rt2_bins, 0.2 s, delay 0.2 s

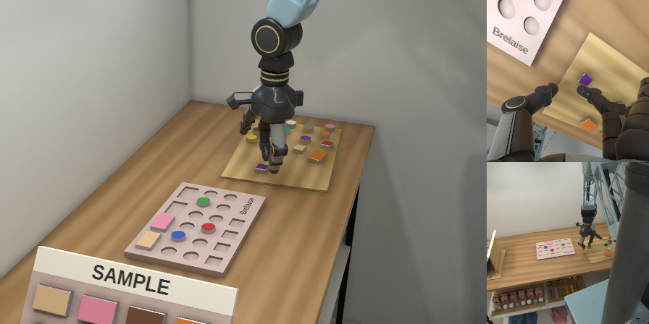R 617 -111 65, 0 0 -100, 32 -95 0, 34, tips 0 -30 176, 30 125 156, 0 27 178, -30 123 159. Camera 583 1146 694, 7 -89 -46, -100 -9 3

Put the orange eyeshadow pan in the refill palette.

0 107 88 127 128 128 128 198 128 128 128 128 128 128 128 128 128 128 128 128
